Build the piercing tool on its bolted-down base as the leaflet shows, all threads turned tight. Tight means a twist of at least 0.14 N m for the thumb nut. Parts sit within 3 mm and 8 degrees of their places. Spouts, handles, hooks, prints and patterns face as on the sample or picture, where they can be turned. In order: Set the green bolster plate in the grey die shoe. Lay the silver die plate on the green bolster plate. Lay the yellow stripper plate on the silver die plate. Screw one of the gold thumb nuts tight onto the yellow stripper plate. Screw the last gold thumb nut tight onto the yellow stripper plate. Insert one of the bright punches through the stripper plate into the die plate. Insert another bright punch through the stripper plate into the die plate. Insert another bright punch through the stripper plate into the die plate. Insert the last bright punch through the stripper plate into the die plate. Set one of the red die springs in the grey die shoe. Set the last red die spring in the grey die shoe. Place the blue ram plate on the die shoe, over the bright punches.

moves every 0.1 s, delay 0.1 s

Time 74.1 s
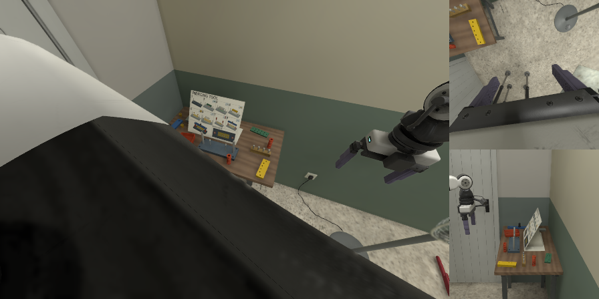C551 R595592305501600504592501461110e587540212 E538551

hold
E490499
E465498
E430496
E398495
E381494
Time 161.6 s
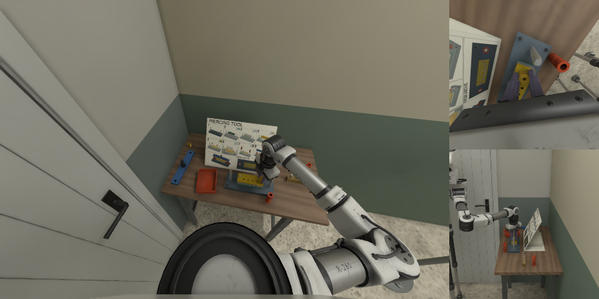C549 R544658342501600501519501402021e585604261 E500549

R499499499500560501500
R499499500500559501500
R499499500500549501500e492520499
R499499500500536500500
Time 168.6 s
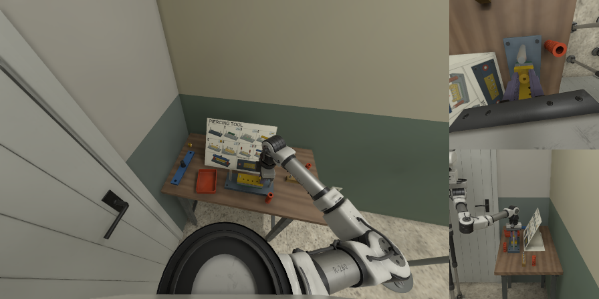C548 R544659343501600500505500400020e584605262 E500549

hold
R499500500500510500500e498507500
R499500500500520500500
R499500500500525500500
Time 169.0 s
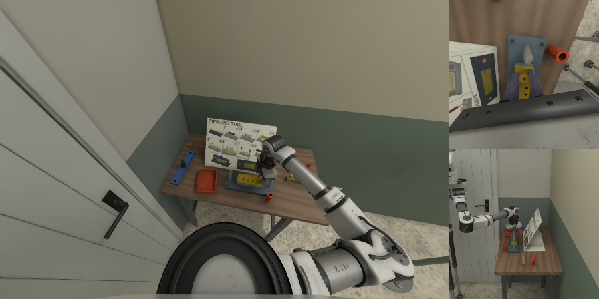C549 R544659342501600500510500400020e584605262 E500549

R499500500500524500500
R499500500500522500500
R499500500500518500500
R499500500500512500500
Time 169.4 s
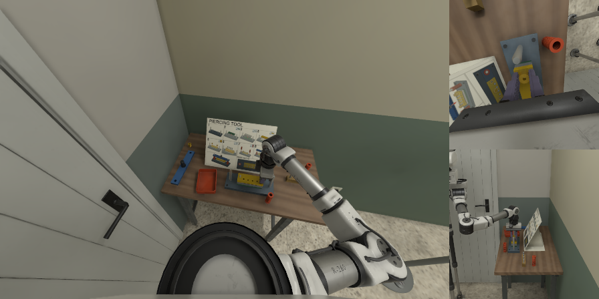C548 R544658342501600500479500402020e583608261 E500549

hold
hold
hold
R499500500500501500518
hold
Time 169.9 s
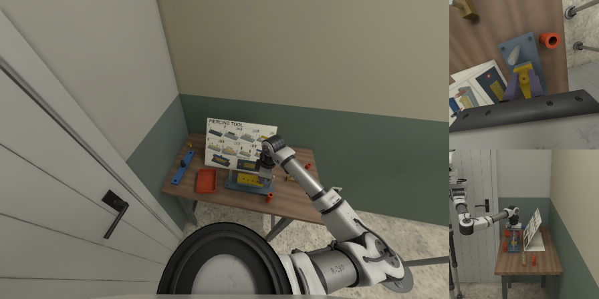C549 R544658342501600500470500405020e583609261 E500549

hold
hold
hold
hold
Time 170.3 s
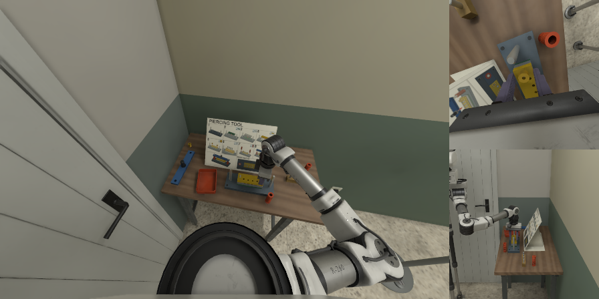C549 R544658342501600500469500405038e583609261 E500549

R500494500
R500484500
R497471502500498500500e506478508
R491461505500494499500e507465517
R481461511499486497500e506451530
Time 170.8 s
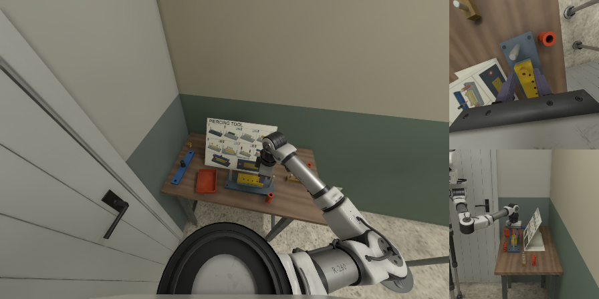C549 R543651343501600500471501404038e585601265 E500549

R468470518499478496500e498453544
R456483525499471494500
R445493531500464493500
R440499535501460492500
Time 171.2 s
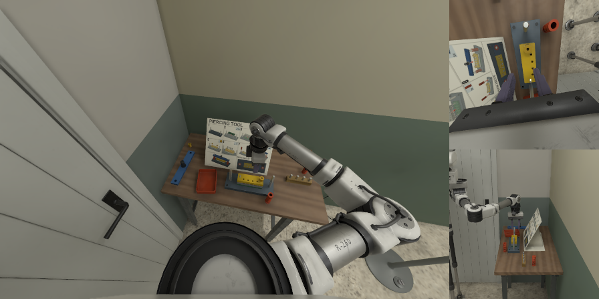C548 R529640351508600501503500400038e581587285 E500549

R437500537502459492500
R437500538504459493500
R436500538505458494500
R436500538506458494500
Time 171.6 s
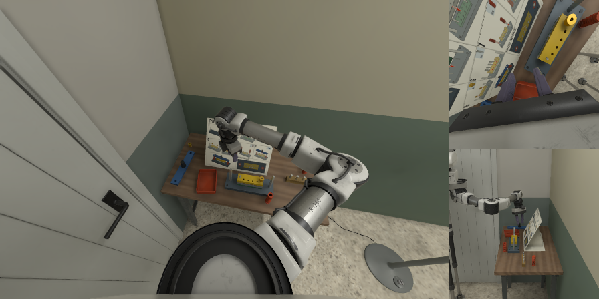C549 R507640364515598509551500414038e570583304 E500549

R435500538507459495500
R434500539508459496500
R434500539508458497500
R435499542509458498500
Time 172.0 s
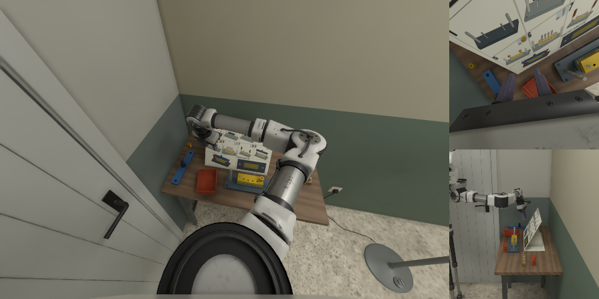C549 R477640381512595528593499462038e548579324 E500549

R437499545509457500500
R445500548509459501500
R458501550509463502500
R472509546507469503500
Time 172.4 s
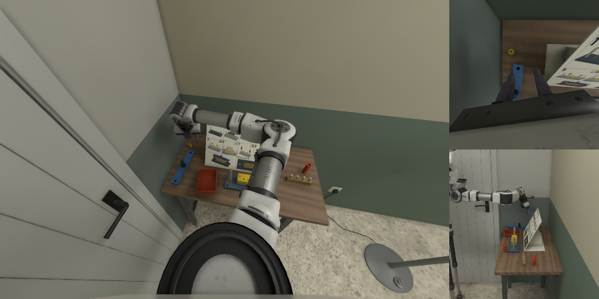C549 R455639397496592539599499513038e536579330 E500549

R482523538505476503500
R489539527504484502500
R495550517503491502500
R499547509502496501500
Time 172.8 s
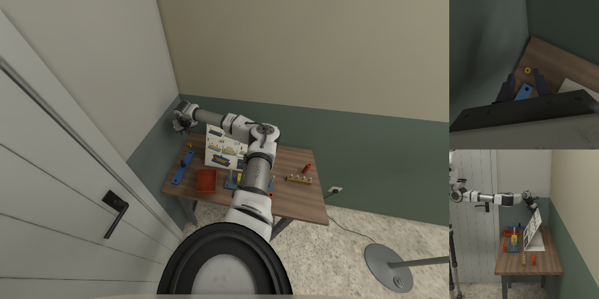C549 R446647412480589541589499546038e529586333 E500549

R502536504
R501520501500500501500
R502509500
hold
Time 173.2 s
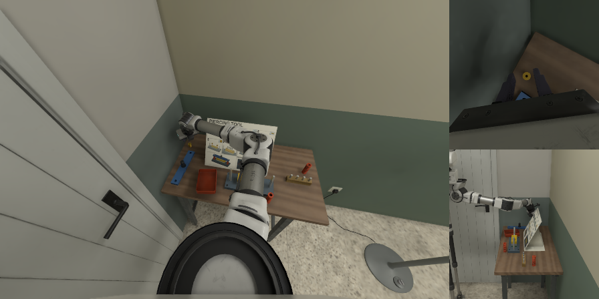C549 R445662414477588542587499550038e526594332 E500549

hold
hold
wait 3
R500510500
R501519501
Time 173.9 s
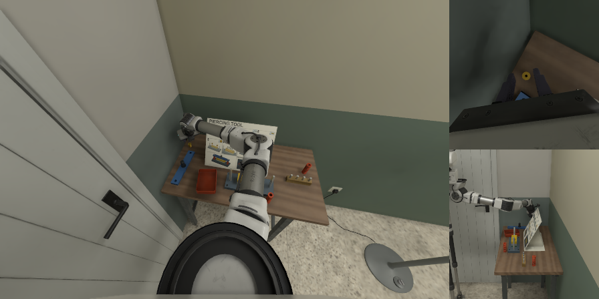C549 R445662414477588542587499550038e526595332 E500549

R501528500
R500527501501500499500
R500522499
R500513500
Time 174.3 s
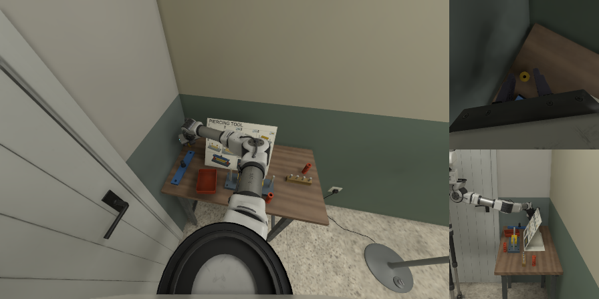C549 R446672414477588542587499550038e525599332 E500549

hold
hold
hold
R500500500500500501462
hold
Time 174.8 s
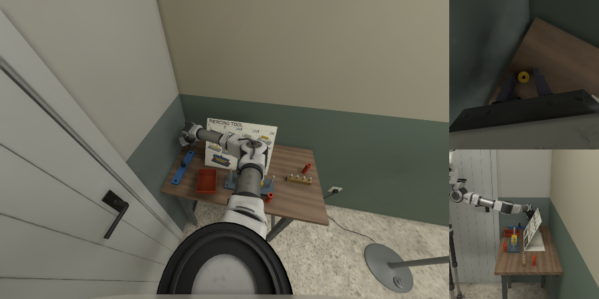C549 R446675414478588542587498550038e524601331 E500549

hold
hold
hold
hold
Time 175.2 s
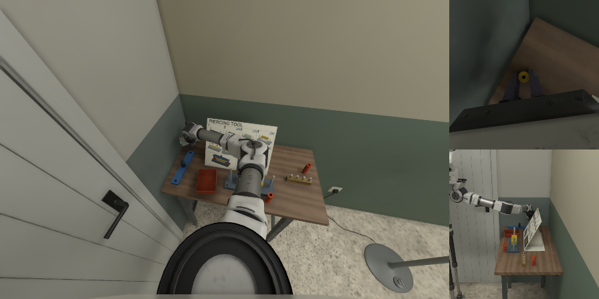C549 R446675414477588542587499550020e524601331 E500549

R500497500
R500491500
R500476500
R500459500
R501444500
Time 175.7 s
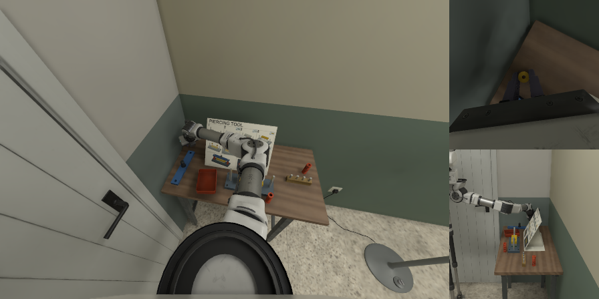C549 R446671414477588542587499550020e525599331 E500549

R502437498
R505439494
R510446488500499499500
R516460480
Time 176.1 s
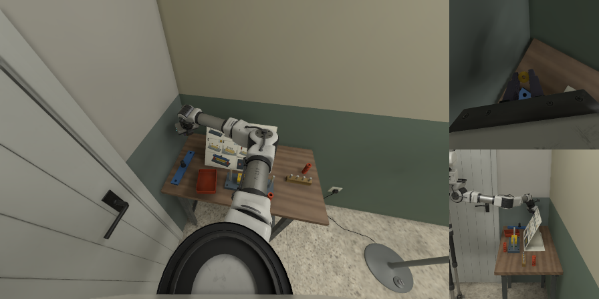C549 R447645413477588542587499550020e532584332 E500549

R521473473499498500500
R528486465
R537494457499498500500
R546499452500497500500
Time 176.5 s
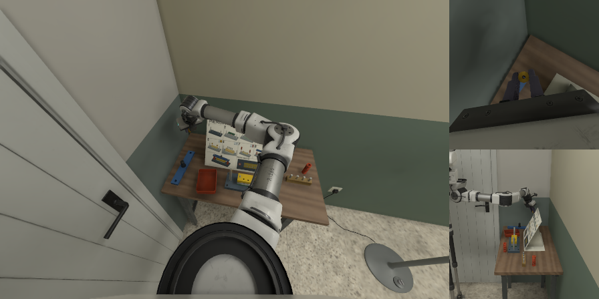C549 R454635403476588542586499551020e543580327 E500549

R552501452500497500500
R555501455499497500500
R556501457499497500500
R558501458499497500500
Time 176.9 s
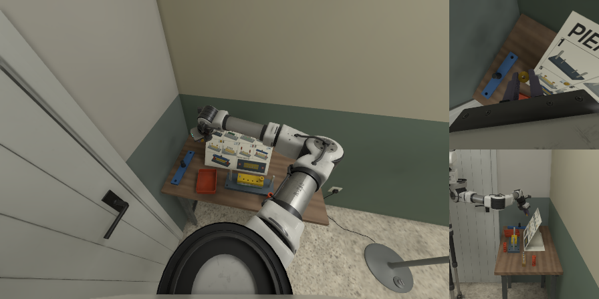C549 R477635382475588541584498555020e569579305 E500549

R558501458499497501500
R557501460
R553503462500498500500
R547508467500498500500
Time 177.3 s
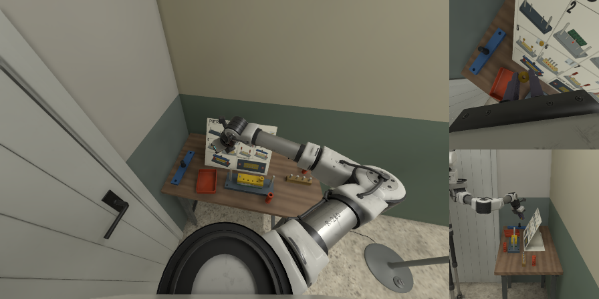C549 R497635368473588540582499557020e581580286 E500549

R539517473499498500500
R529526480499498500500
R520535486
R512535492
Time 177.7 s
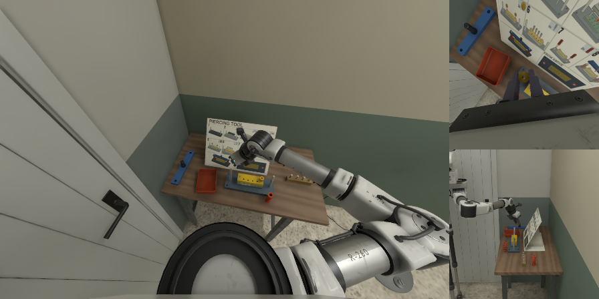C548 R513641356472588538580499560020e588582265 E500549

R506529496500500500500
R502517498
R500507499
R500501500
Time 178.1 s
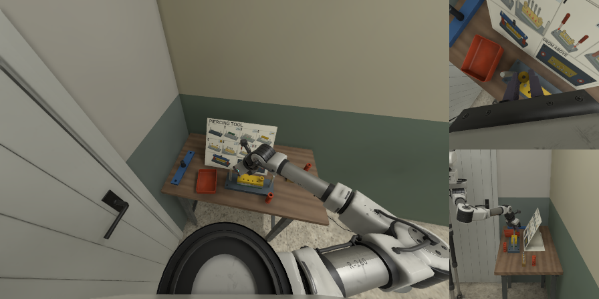C549 R517653354472588538580499560020e588588261 E500549

hold
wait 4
R503500493
R506501486
R506502485
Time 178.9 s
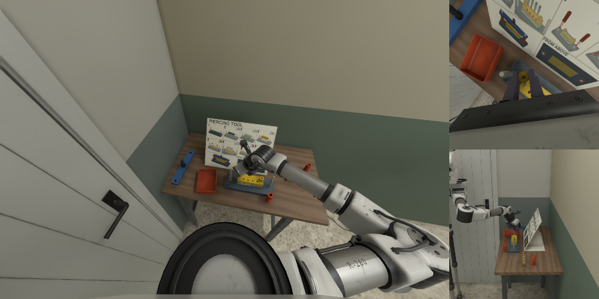C549 R517653353472588538580499560020e588588260 E500549

R504504490
hold
hold
hold
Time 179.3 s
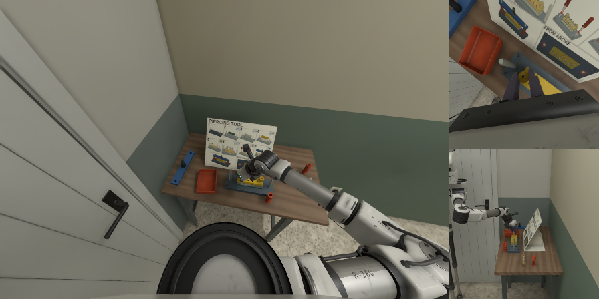C549 R519654348472588538580499560020e589588255 E500549

R500500500
R500502500
R500504500
hold
R501502500
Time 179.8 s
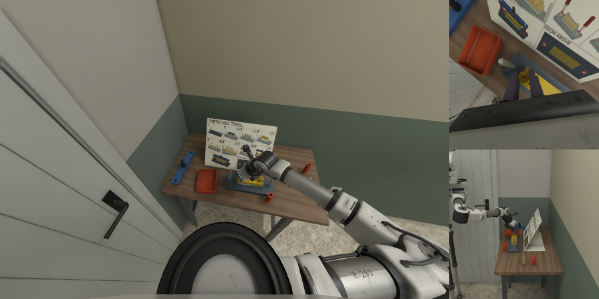C549 R519655349472588538580499560020e589589255 E500549

hold
R500501500
R499501500
hold
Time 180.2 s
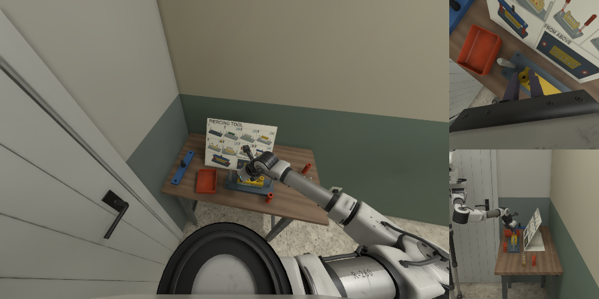C548 R519656349472588538580499560020e589589255 E500549

R500500499
R500500499
R500502499
R500505500
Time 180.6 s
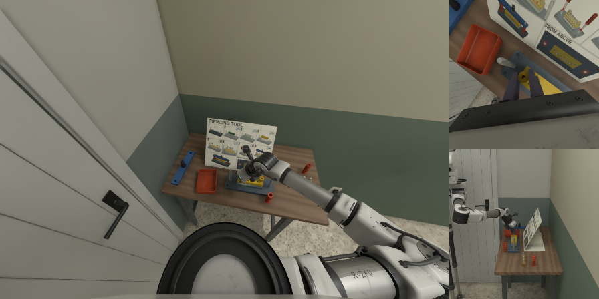C549 R519656348472588538580499560020e589589255 E500549

R500506500500500501500
R500505501
R500505500
R500505500
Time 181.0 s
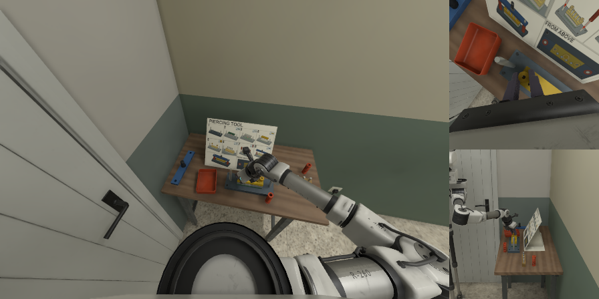C548 R519658348472588538580499560020e589590255 E500549

R500506500500500500500
R500500500
hold
hold
hold
